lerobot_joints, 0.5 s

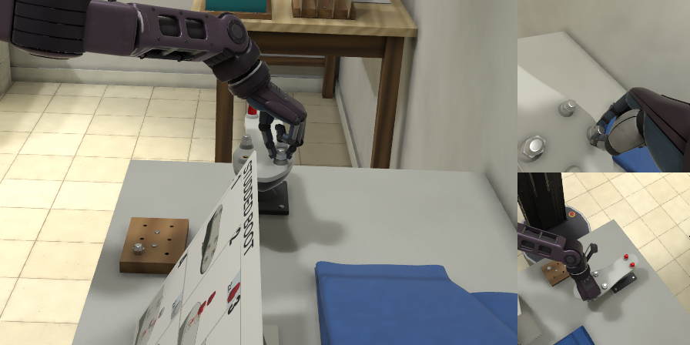R joints 92 34 -106 80 -117 52 -121, 639 -142 968, 0 0 -100, 100 1 0, 3, tips 13 28 105, 14 50 106, 6 37 59, -8 34 53, -18 33 48. Torso joints 697. Base. Camera 583 -1344 1499, 2 90 -43, 100 0 4
{"j1.pos": 92.3, "j2.pos": 34.0, "j3.pos": -106.4, "j4.pos": 79.7, "j5.pos": -117.5, "j6.pos": 52.0, "j7.pos": -120.7, "grip.pos": 4, "thumb_x.pos": 12.6, "thumb_y.pos": 27.8, "thumb_z.pos": 104.7, "index_x.pos": 14.1, "index_y.pos": 50.4, "index_z.pos": 106.1, "middle_x.pos": 5.8, "middle_y.pos": 37.2, "middle_z.pos": 59.2, "ring_x.pos": -8.0, "ring_y.pos": 34.1, "ring_z.pos": 53.5, "little_x.pos": -17.8, "little_y.pos": 32.8, "little_z.pos": 47.6, "t1.pos": 696.8, "forward.pos": 0.0, "left.pos": 0.0, "turn_left.pos": 0.0}

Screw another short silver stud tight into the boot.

{"j1.pos": 92.3, "j2.pos": 34.0, "j3.pos": -106.4, "j4.pos": 79.7, "j5.pos": -117.4, "j6.pos": 52.1, "j7.pos": -120.7, "grip.pos": 12, "thumb_x.pos": 6.3, "thumb_y.pos": 24.3, "thumb_z.pos": 104.6, "index_x.pos": 18.6, "index_y.pos": 54.7, "index_z.pos": 106.1, "middle_x.pos": 5.8, "middle_y.pos": 37.2, "middle_z.pos": 59.2, "ring_x.pos": -8.0, "ring_y.pos": 34.1, "ring_z.pos": 53.6, "little_x.pos": -17.6, "little_y.pos": 32.8, "little_z.pos": 47.6, "t1.pos": 696.8, "forward.pos": 0.0, "left.pos": 0.1, "turn_left.pos": 0.0}
